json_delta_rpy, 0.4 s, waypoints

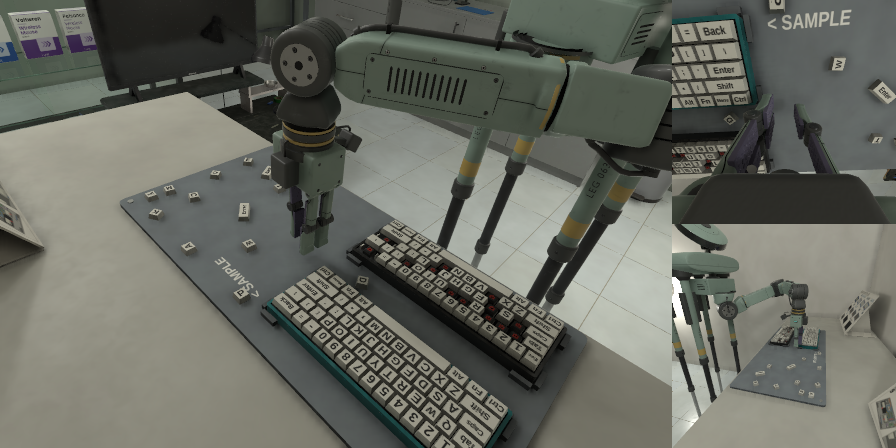R 687 -30 63, -1 1 -100, 7 -100 -1, 26. Camera 949 334 440, -51 -59 -62, -79 60 8

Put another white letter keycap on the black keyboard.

{"arm": {"position": {"x": 58.2, "y": -66.8, "z": -1.8}, "rotation": {"roll": -0.1, "pitch": -0.3, "yaw": -1.3}}}
